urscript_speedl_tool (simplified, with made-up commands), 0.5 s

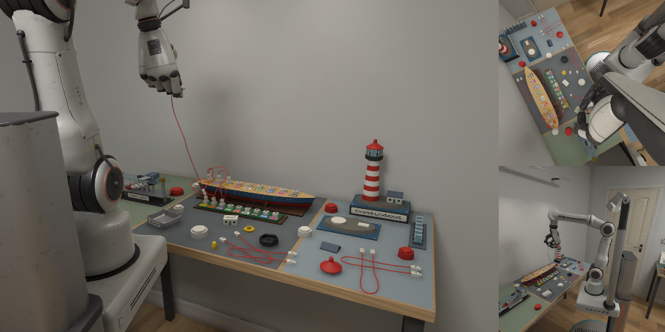R -221 82 1111, 11 71 69, 15 68 -72, 0, tips 24 52 154, 26 80 157, 10 64 89, -14 61 80, -31 59 73. Base. Camera 534, -1 29 96, 100 2 0

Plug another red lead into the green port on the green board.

speedl(in_tool([0.107, 0.048, -0.012, -0.05, 0.17, 0.20]), a=5)
rq_move(255)
set_thumb([0.000, 0.000, 0.000])
set_index([0.000, 0.000, 0.000])
set_middle([0.000, 0.000, 0.000])
set_ring([0.000, 0.000, 0.000])
set_little([0.000, 0.000, 0.000])
set_base([0.000, 0.000, 0.000])
